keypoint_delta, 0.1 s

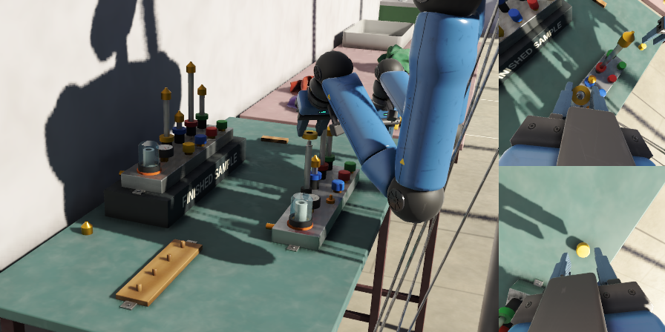R 386 597 1799, -4 99 13, 96 0 27, 46. L 153 447 1449, -11 76 63, 98 0 18, 34. Base. Camera 655, 1 35 94, 100 -3 0

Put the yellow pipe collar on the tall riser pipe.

R500500500 L500511498487500498513500503 B500500500
